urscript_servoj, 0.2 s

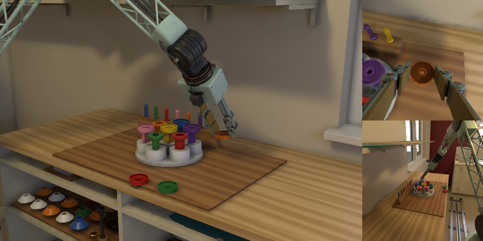R joints 64 37 94 49 44 -101, 587 -725 1006, 57 1 -82, 3 -100 1, 57. Torso joints 43. Base. Camera -573 -1493 1423, 75 61 -27, 63 -78 0
servoj([1.1091, 0.6531, 1.6382, 0.8537, 0.7599, -1.7575])
rq_move(172)
set_torso([0.043])
set_base([0.000, 0.000, 0.0000])

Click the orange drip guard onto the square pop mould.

servoj([1.0959, 0.5835, 1.6926, 0.8319, 0.7959, -1.7539])
rq_move(186)
